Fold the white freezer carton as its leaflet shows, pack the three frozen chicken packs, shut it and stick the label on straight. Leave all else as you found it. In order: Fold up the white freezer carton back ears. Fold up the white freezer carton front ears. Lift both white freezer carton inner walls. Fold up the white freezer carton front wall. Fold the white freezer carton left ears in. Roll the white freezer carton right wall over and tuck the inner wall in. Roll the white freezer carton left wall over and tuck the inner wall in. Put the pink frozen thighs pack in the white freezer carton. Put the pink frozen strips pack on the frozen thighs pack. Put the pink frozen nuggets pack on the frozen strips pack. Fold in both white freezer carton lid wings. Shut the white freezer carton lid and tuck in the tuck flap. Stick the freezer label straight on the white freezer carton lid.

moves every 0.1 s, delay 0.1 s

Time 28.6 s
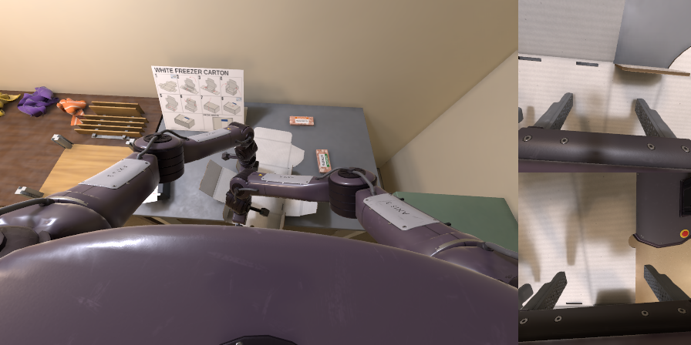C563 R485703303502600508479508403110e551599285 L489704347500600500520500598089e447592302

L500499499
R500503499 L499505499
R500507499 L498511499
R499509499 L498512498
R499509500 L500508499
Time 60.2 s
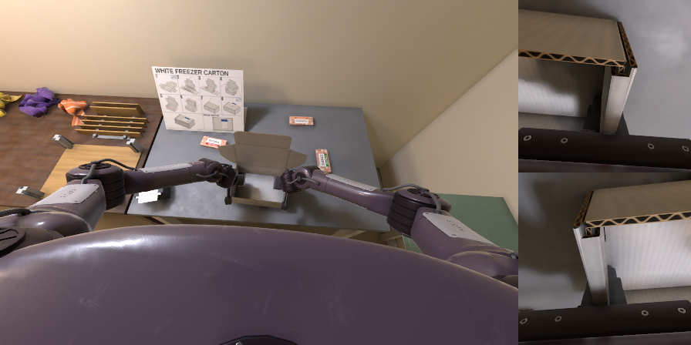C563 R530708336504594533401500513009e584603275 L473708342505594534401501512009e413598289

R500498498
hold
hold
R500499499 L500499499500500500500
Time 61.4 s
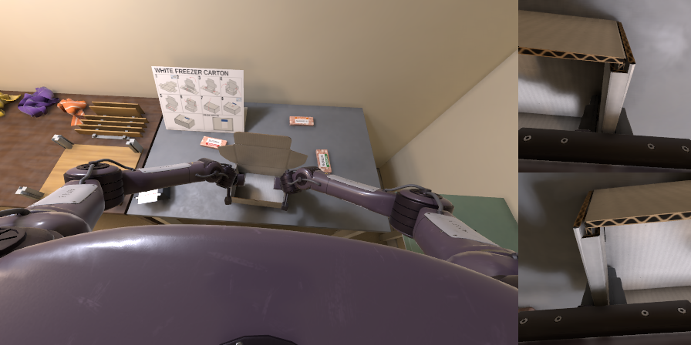C563 R531708335505594534401501513011e585603274 L474707342505594534401501512023e413598288

L500502500
R501500499500500500500
hold
R500495499 L499496500503500501500
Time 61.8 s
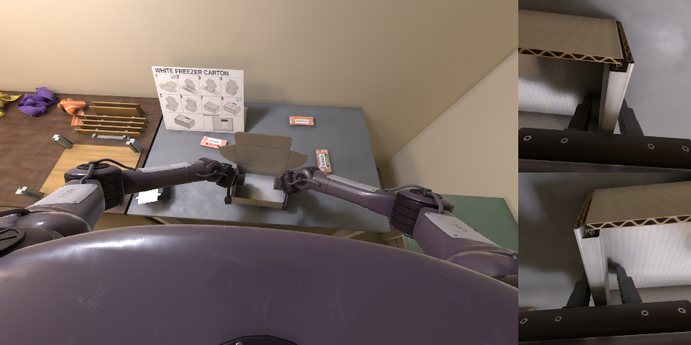C563 R531708335505594534401501512034e585603274 L474708342505594534401501512034e413598288

R500486499 L496486499504499501500
R500474497 L495472494
R499459489 L496457488501500500500
R503452481500500500466e524491492 L495451487500505501540e474480497
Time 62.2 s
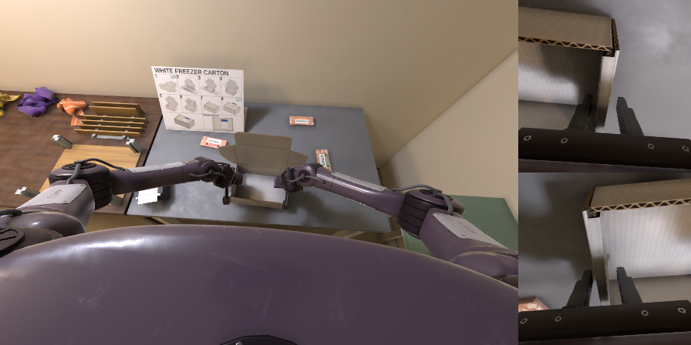C563 R530699334505594534401500512034e588601273 L472699340504593537401500511034e408595286

R513456475500499501500e530488487 L490455496499515502540e476474502
R525464471499499503500e538484480 L484462510498525503540e479471505
R536471468499499505500 L479470521496535504540e485470508
R542475466499498506500 L477475526495540506539e493473512
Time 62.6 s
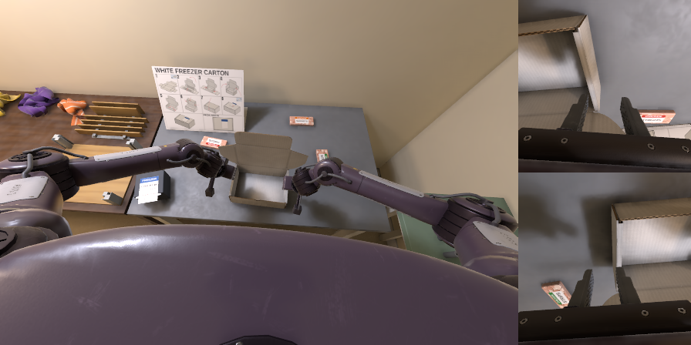C563 R538681323501594534401497511024e602596267 L467680341511594533408497539052e397584287

R544476464498497506500 L478479526494542508500e504477518
R544476463498497506500 L480481524493542510500
R544476464498498506500 L482483523493541511500
R543476464499498506500 L485484523494540511500
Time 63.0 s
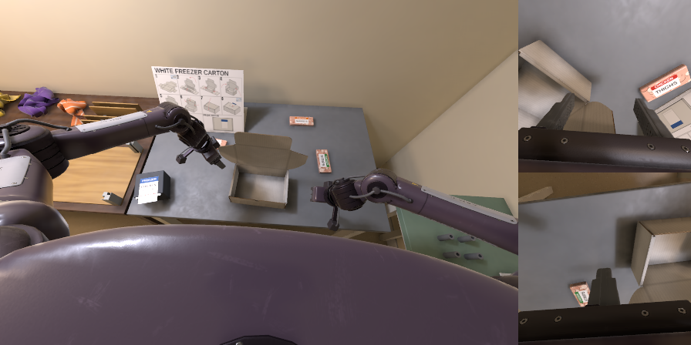C563 R556670308491595531401489507000e622580249 L457672353515598515449494586084e397574293

R543476464499498505500 L487484523495540511500
R543476464499498505500 L490484522496538510500
R541476466499498506500 L492486519497534509500
R537479469499498505500 L495488515499527507500
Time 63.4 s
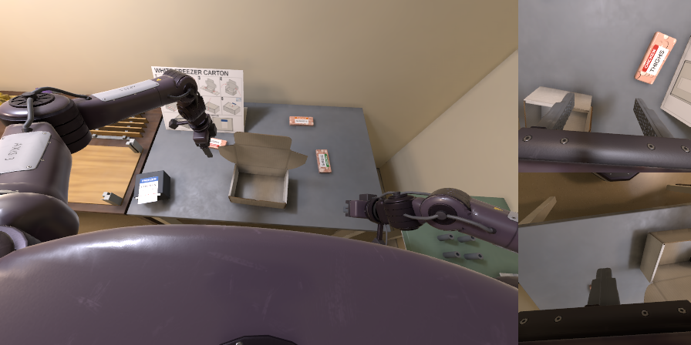C563 R575660292482594529402480505000e631555229 L452665363505600502506498600084e408567304

R529483475499498504500 L497493508500516503500
R519488483 L497498502500506501500
R508494491 L498500500
hold
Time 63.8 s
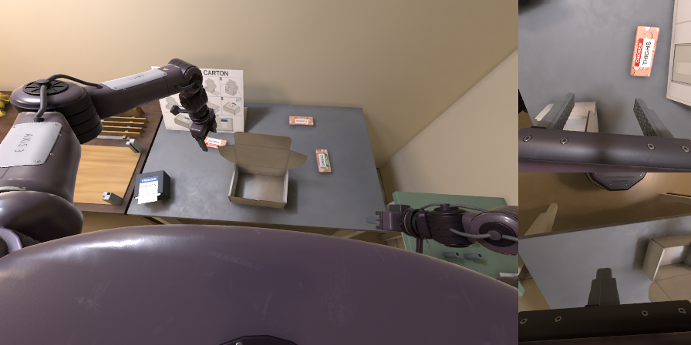C563 R586653284477593528403475503000e629535218 L451663367500600500527500596084e414564309

hold
hold
R500499499500500500500
hold
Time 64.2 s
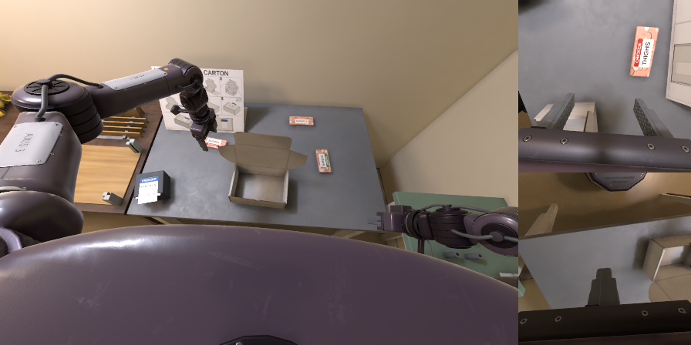C563 R586653283477593528403475503000e629535217 L451663367500600501527499596084e415564308

L498501498
hold
L498500499
hold
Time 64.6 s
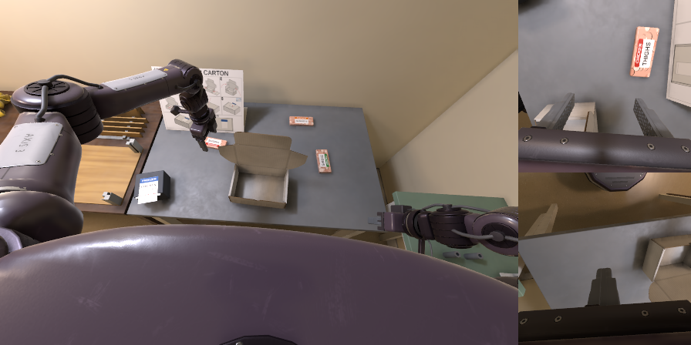C563 R586653283477593528403475503000e629535217 L451663367500600501527499596084e415564309

hold
R499500499
B505501501
B514503502
B526506503
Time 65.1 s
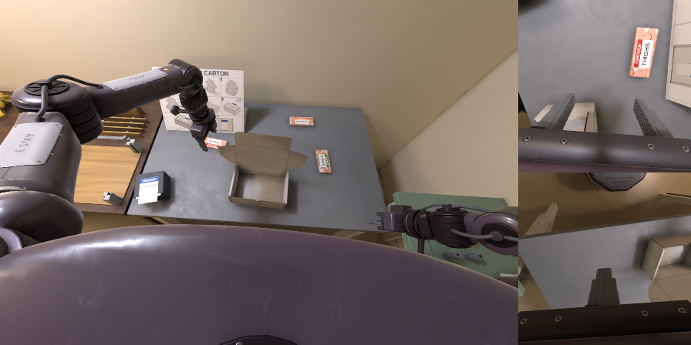C563 R586653284477593528403475503000e629535218 L450663367500600501527499596084e415565309

B535508504
B540509505
B541509505
B538509504
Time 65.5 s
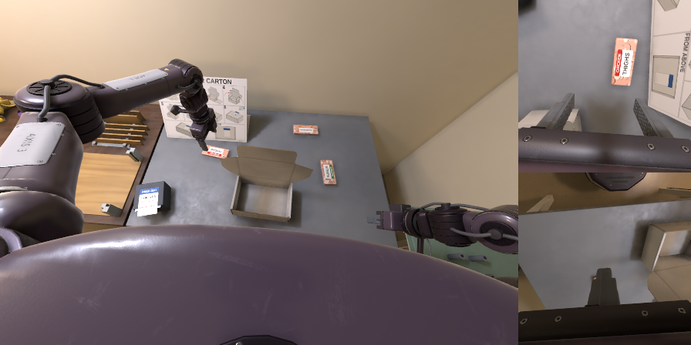C563 R586653284477593528403475503000e629535215 L450664367500600500526500596084e416565306

B531507504
B522505503
B510502501
hold
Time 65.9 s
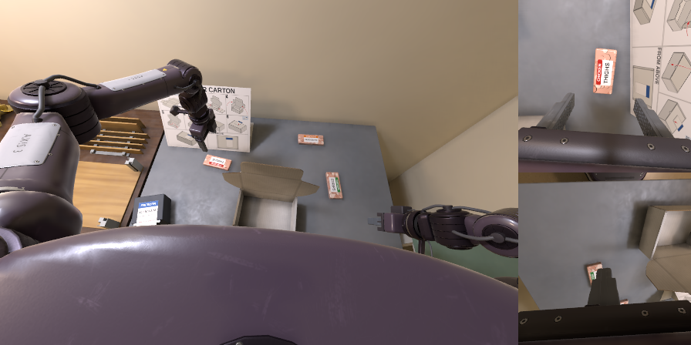C563 R586653282477593528403476503000e629534214 L451664365500600500526500596084e414564306

hold
hold
hold
hold
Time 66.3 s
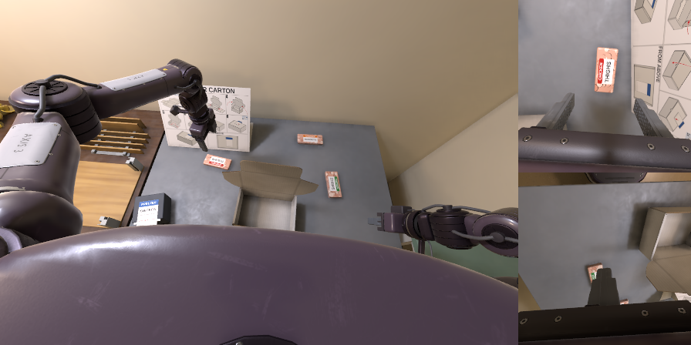C563 R586653284477593528403475503000e628534218 L450663367500600501527499596084e414564310

hold
hold
hold
hold
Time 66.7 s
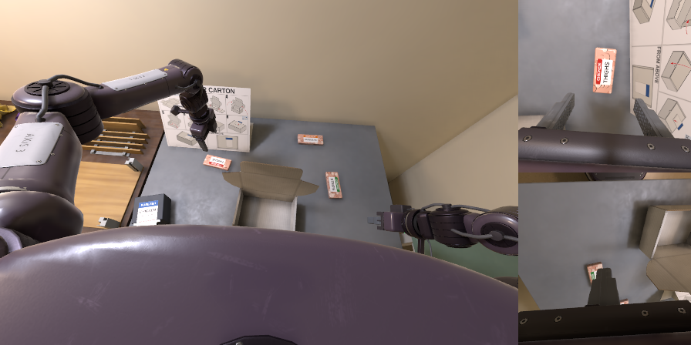C563 R586653283477593528403475503000e629535217 L451664367500600500527500596084e415564308

R499499498
R499502500 L499502499
R499507500e501511501 L500508500e504509501
R499514499e500517500 L499515499e503516501
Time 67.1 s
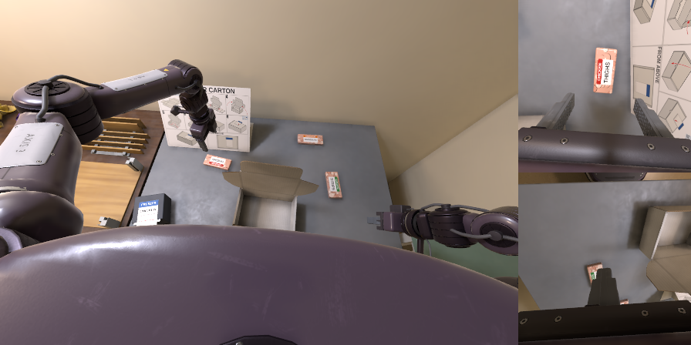C563 R586654284477593528403475503000e629535218 L451664367500600501527499596084e415564309

R499520499e501522502 L499520498e503520501
R499523499e501523504 L499522499e504521501
R499522499e501524503 L499522499e504522501
R500520499e501523501 L499520498e503522501
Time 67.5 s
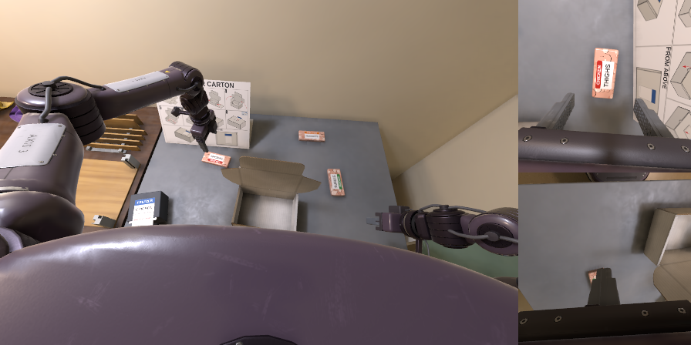C563 R586655284477593528403475503000e629535218 L451665367500600501527499596084e415564309

R500517499e500520501 L499517498e503519501
R499516499e500519501 L499516499e503518501
R499517499e500520501 L499517499e503519502
R499520499e500522501 L499520499e503521501
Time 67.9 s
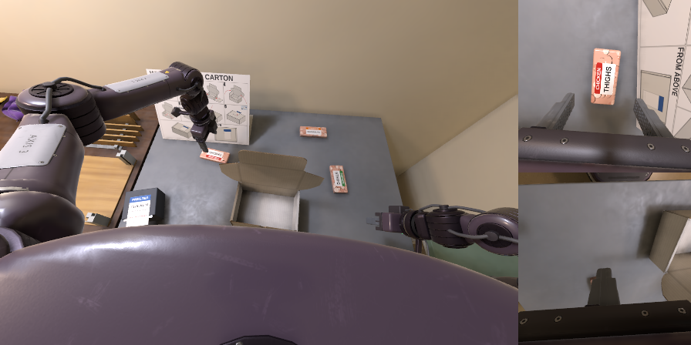C563 R586655284477593528403475503000e629535218 L451665367500600501526499596084e415564309

R499521499e500524501 L499521499e503522501
R499520499e500523500 L500520499e503522501
R499520498e500523500 L500520499e503522501
R499520498e500523500 L499520499e503522501
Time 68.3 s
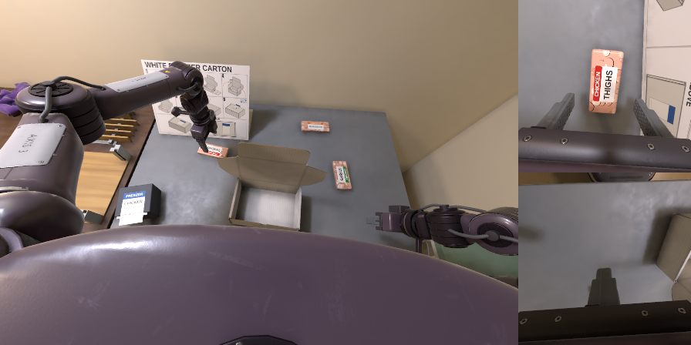C563 R586655284477593528403475503000e629535218 L451665367500600501527499596084e415564309

R499516499e500520499 L499517498e501520501
R499510500e499514499 L499510498e500514501
Re500507500 L499503499e502507501
hold
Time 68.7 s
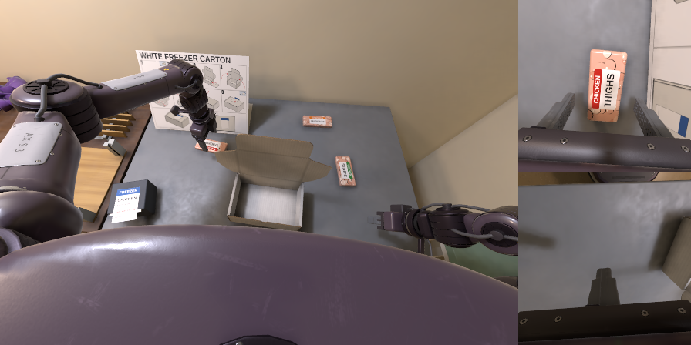C563 R586653284477593528403475503000e629534217 L451663367500600501527499596084e415564309

hold
hold
R500500499
L499504499
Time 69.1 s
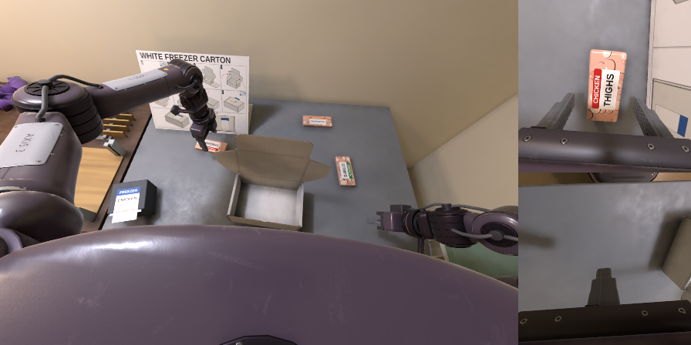C563 R586653284477593528403475503000e629535217 L451663367500600501527499596084e415564309

L498517499
L497529498499500500465
L498526498
L499517499
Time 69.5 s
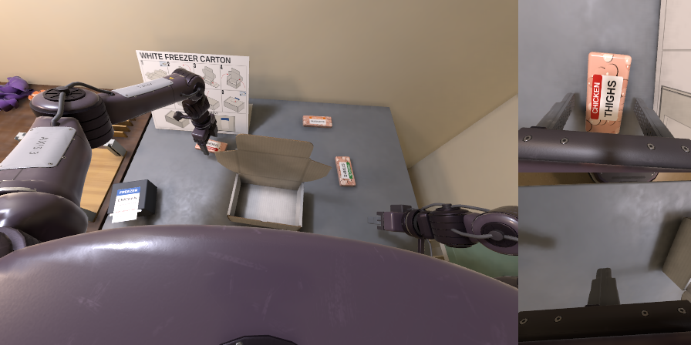C563 R586653284477593528403475503000e629535217 L450672367500600499526501596084e418568309

L499508499
hold
L499499499
hold
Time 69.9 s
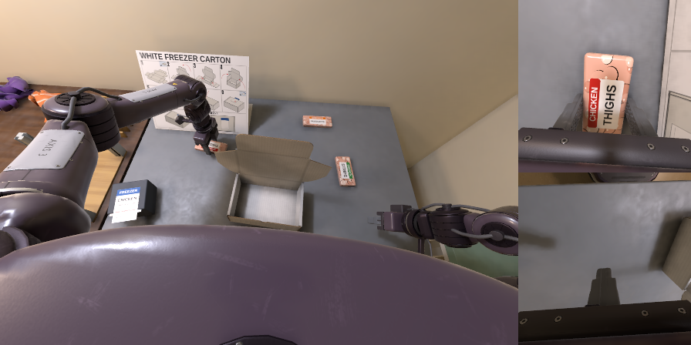C563 R586653284477593528403475503000e629535217 L450675367500600500527500596057e420571309

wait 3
R499499499
R499498498 L500498500
hold
R499499499
hold
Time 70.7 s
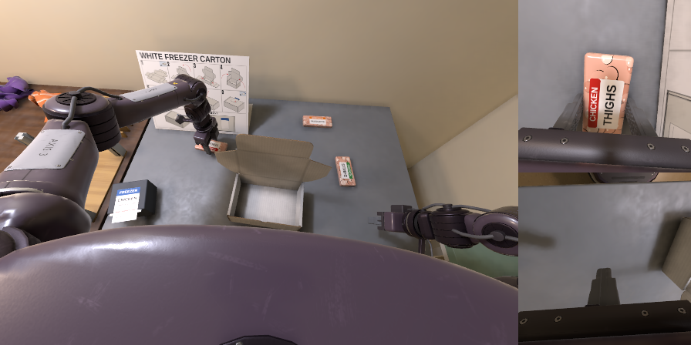C563 R586653283477593528403475503000e629534217 L450675367500600500527500596057e420570309

hold
L499495498
L499490498
L498479496
L497468490500501500500
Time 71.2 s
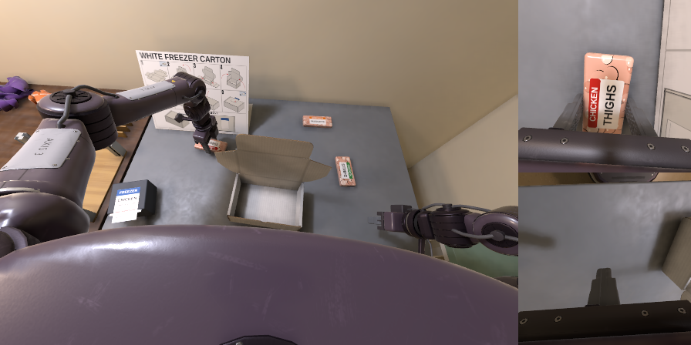C563 R586653283477593528403475503000e629534217 L450672367500600500526500596057e419569309

L493468477499502499500
L488477459497503498500
L486483448496504498500e460489477
L487486443496504498500e462490474
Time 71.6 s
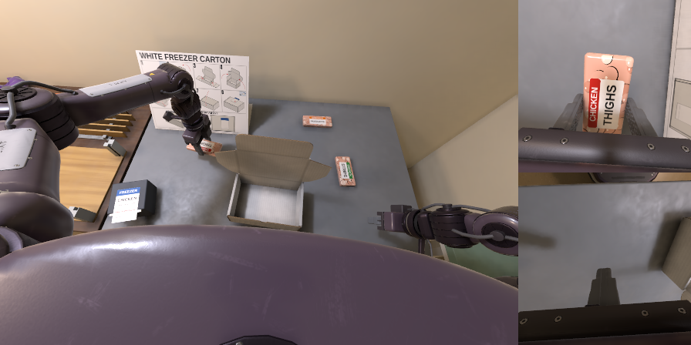C563 R586653283477593528403475503000e629534217 L447660354501600498530502595057e405564304

L492487441497503498500e466492473
L498487440498502498500
L509485443499500498500
L520485447500498498500
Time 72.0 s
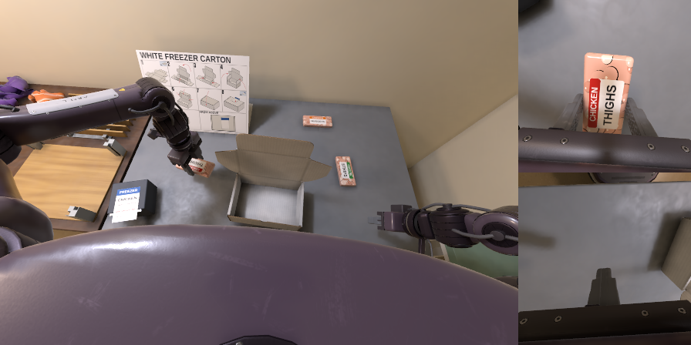C563 R586653284477593528403475503000e629534217 L445654329504600495534504594057e389559292

L531486454502496498500
L541487462504494499500e509501510
L550488471504493499500e523493528
L555490478504493500500e538490541
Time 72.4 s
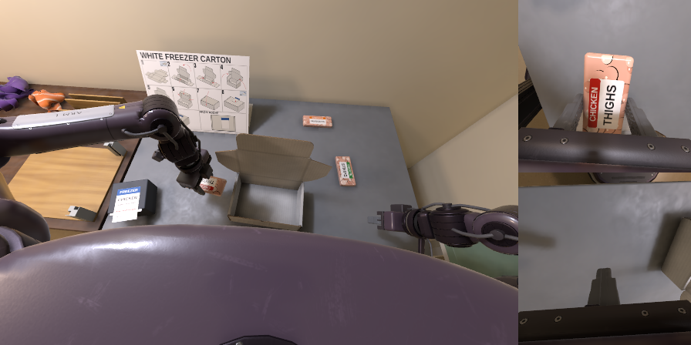C563 R586653284477593528403475503000e629535218 L460648311506600500527499596057e387559289

L556494483503493500500e553484546
L557497487502493501500e564484545
L556500490501495502500e572486538
L556503491499497502500e572492528
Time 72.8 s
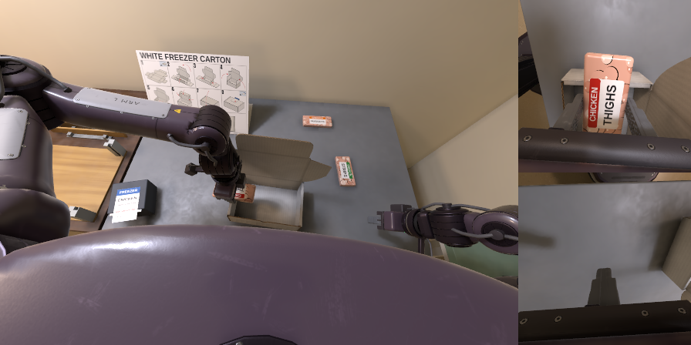C563 R586653284477593528403475503000e629535217 L484646304504600505517495598057e409554308

L549508492498498502500e561502517
L540513493497499502500
L525522495497501501500
L512532498498501500500
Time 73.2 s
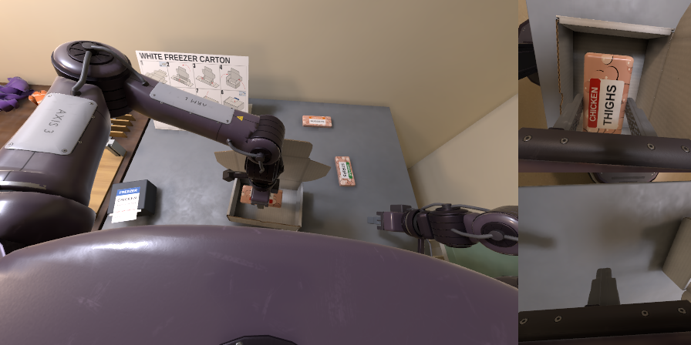C563 R586653284477593528403475503000e628535218 L504651302500600501515499599057e435554316

L503540499
L500543499
L499536499
L499524499501500500521
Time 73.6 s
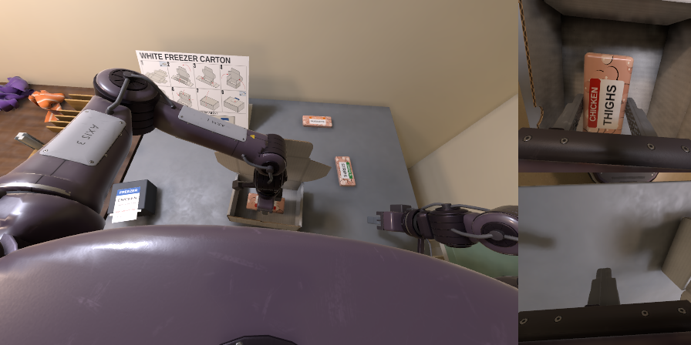C563 R586653284477593528403475503000e629535217 L506669301500600499516501599057e442564315

L499513499
hold
L499500499
hold
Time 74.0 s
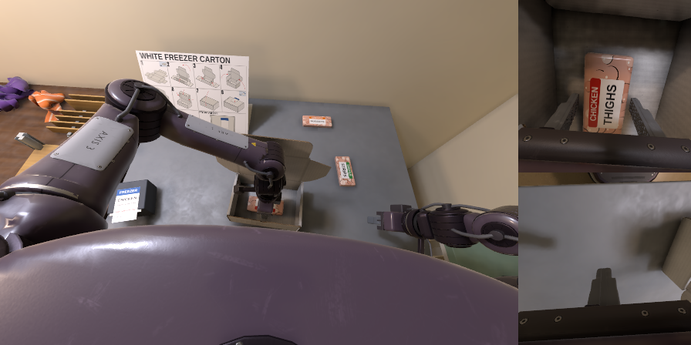C563 R586653284477593528403475503000e628535218 L506674301500600500516500599078e443568314

hold
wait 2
R499503516498500498540 L499489499
R498507534495499495540 L499476499
R498509548492499494540 L499461500
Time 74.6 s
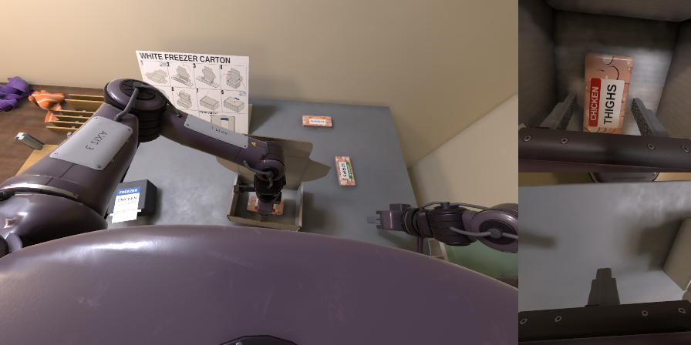C563 R586654287478594527403477503000e629538220 L506672301500600500516500599078e443568315

R499510554492499493540 L497451500500500500460
R498510557492499492540 L487454498500500499460e485465504
R497509556491499492540 L473465496501499498460e472465501
R496508555491499492540 L457480495503499496500e452480493
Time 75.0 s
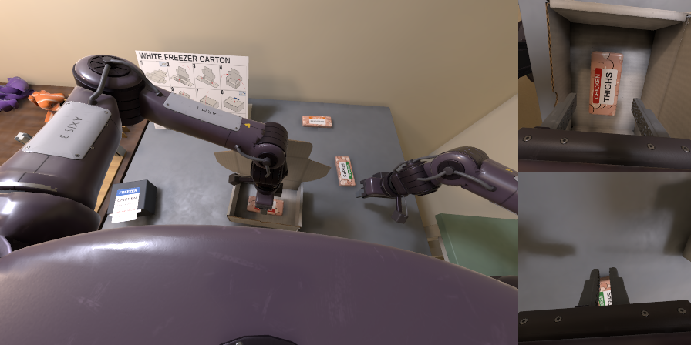C563 R586659309487598515401486503020e629563238 L504654301501600501516499599078e437556316

R496508552492499492540e468525568 L445492494503499495460e433496483
R497507543493499493535e470505560 L439499495502498495500
R499504533495499494500e475495546 L439501497502498494500
R501502517e485496526 L440503499502498494500
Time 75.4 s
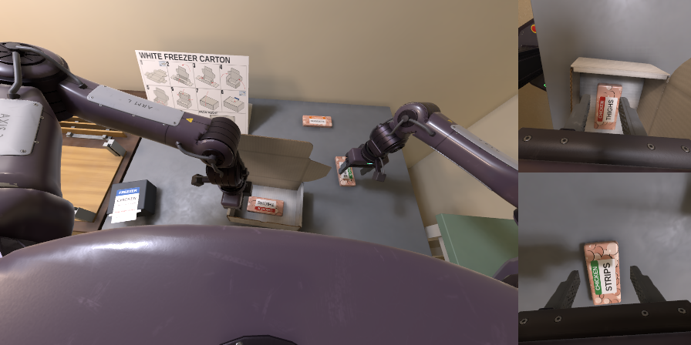C563 R585662331497600502400497503078e617574265 L483649299508600505513494599038e410551308

R501500504 L440504500501498495500
L440504500500499495500
L440505501501499495500
L440506501502499495500
